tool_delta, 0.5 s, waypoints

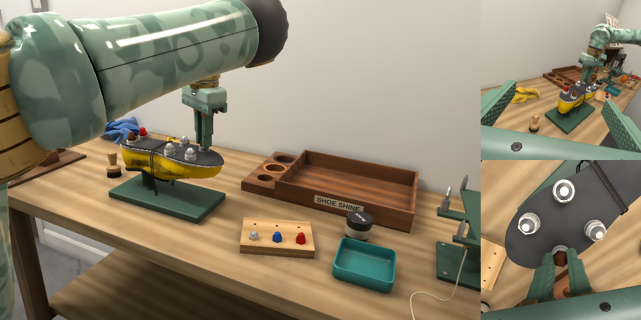R -72 270 758, 0 100 1, -59 -1 81, 17. L -528 134 794, 97 7 25, 25 1 -97, 110. Base. Camera 1189, 1 38 92, 100 -3 0

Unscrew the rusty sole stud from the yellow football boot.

R500500500500500506515 L500500500 B500501500
